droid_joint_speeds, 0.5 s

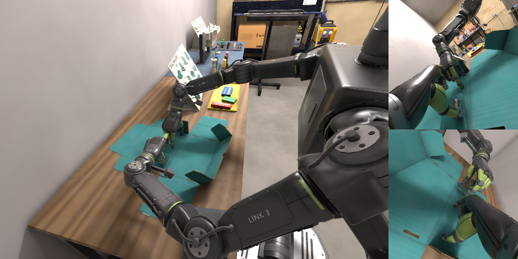R joints 71 19 -84 56 -71 60 115, 557 -45 17, 0 0 -100, 0 100 0, 51, tips 15 2 125, 16 93 125, 6 44 74, -10 40 66, -22 39 59. L joints 45 26 -45 62 120 -59 -85, 552 51 44, 10 -60 -80, -13 78 -61, 33, tips 16 -12 108, 16 -77 108, 6 -44 75, -10 -40 67, -21 -39 60. Torso joints 387. Base. Camera 204 490 592, 34 -70 -63, -92 -40 -5

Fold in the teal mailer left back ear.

[0.00, 0.00, 0.00, 0.00, 0.00, 0.00, 0.00, 0.52, 0.000, -0.008, -0.001, 0.000, 0.005, -0.002, 0.000, 0.000, -0.008, 0.000, 0.000, -0.005, 0.000, 0.002, -0.006, 0.04, 0.11, 0.01, 0.10, -0.04, -0.05, 0.12, 0.70, -0.001, -0.007, -0.003, 0.000, 0.000, 0.000, 0.000, 0.000, 0.000, 0.000, 0.000, 0.000, 0.000, 0.000, 0.000, 0.000, 0.000, 0.000, 0.002]
